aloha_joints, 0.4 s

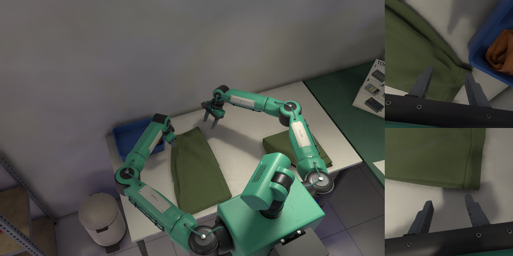R joints 86 24 -99 59 -66 72 -75, 740 -130 114, -9 36 -93, 97 25 0, 55. L joints 88 26 -98 72 -84 72 -31, 719 119 124, 4 -17 -98, 97 23 0, 55. Torso joints 646. Base. Camera -276 455 1650, 54 -25 -80, -44 -90 -1
[1.534, 0.446, -1.710, 1.258, -1.468, 1.261, -0.542, 0.50, 1.504, 0.421, -1.723, 1.023, -1.160, 1.261, -1.310, 0.50, 0.646, 0.000, 0.000, 0.000]

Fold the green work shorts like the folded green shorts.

[1.536, 0.444, -1.710, 1.261, -1.469, 1.261, -0.537, 0.50, 1.504, 0.426, -1.722, 1.028, -1.159, 1.261, -1.311, 0.50, 0.646, 0.013, 0.073, -0.096]
